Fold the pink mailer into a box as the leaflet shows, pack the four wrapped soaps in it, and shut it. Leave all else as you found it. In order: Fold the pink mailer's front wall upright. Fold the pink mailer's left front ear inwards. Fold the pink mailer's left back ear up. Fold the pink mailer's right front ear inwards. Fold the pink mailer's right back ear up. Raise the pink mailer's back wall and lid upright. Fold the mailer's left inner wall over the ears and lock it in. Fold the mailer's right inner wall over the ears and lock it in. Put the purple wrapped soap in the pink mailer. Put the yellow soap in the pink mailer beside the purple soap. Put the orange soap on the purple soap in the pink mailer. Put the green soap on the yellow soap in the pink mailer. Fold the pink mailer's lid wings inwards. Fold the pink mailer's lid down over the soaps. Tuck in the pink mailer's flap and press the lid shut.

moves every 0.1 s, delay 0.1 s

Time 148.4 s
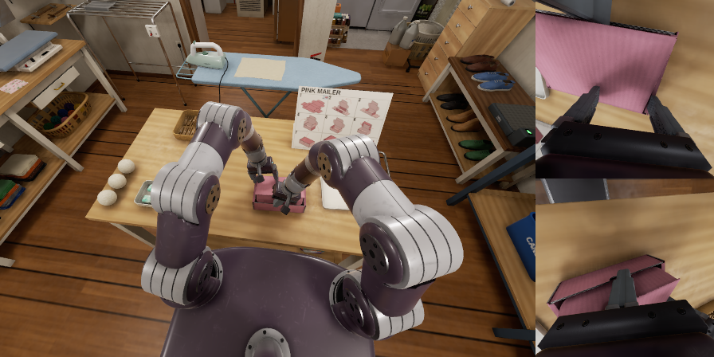C558 R506693340466594503406466510000e533578307 L497693370518598499402518510085e473580333

R524487479499500495500 L501511495500500505500
R532482481499500493500 L500512495500500505500
R537478485499500492500 L500512495499500506500
R539476489499500491500 L500512495499500507500
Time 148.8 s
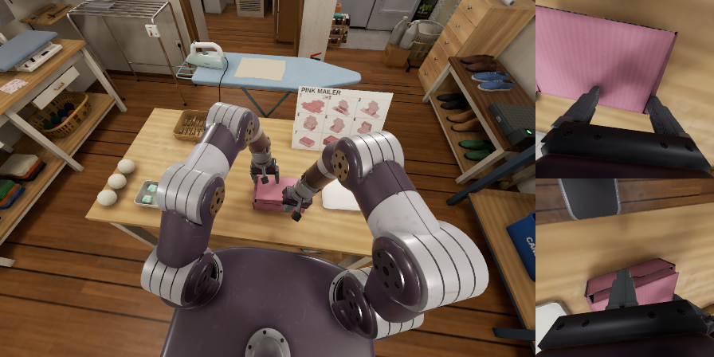C558 R517687333473596503404473510000e537570302 L497694370508600500401508510085e477580333

R538476492499500491500 L500512496500500507500
R534478494499500492500 L500512496500500506500
R528482495498500493500 L500512496500500505500
R516490498
